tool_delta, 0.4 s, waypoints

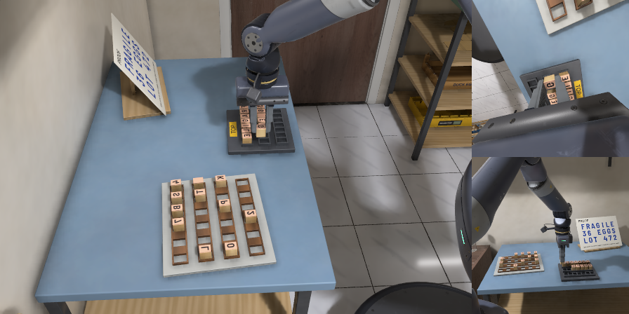R 51 621 800, 1 100 -1, -100 0 -5, 21. Camera 698, -1 67 75, 100 1 0

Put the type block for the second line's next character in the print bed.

R467489506500499501490
